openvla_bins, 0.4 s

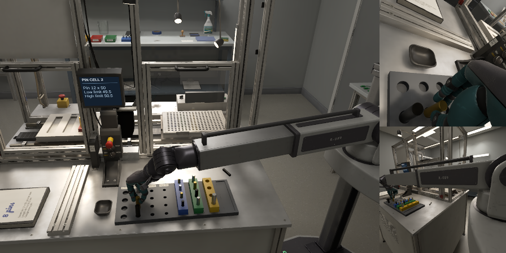R -186 258 1097, -2 87 48, -85 -27 45, 12, tips 15 34 122, 24 60 122, 7 62 122, -8 31 78, -18 32 70. Base. Camera 1718, 2 -87 -49

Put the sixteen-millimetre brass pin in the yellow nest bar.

128 129 129 128 128 128 0 129 133 125 127 127 128 128 126 127 128 127 126 128 128 126 128 128 128
